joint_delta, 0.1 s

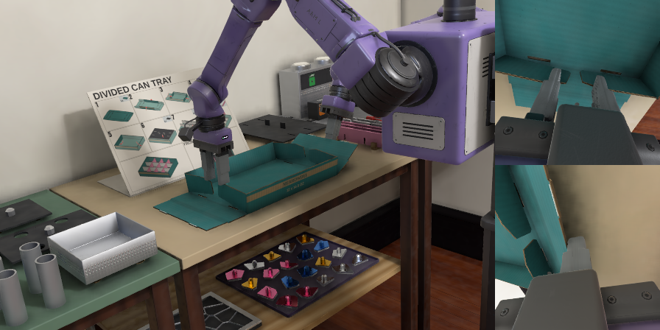R joints 103 51 61 106 -54 -59 64, 487 -136 849, 2 41 -91, -6 -91 -41, 0. L joints 138 1 -5 100 15 -44 -89, 514 279 868, 1 1 -100, -100 6 -1, 43. Torso joints 706. Base. Camera -491 1124 1335, 69 -65 -32, -71 -70 -9

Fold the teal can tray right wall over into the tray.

R516480512497522494517501 L482506501488499504494505 B500500500
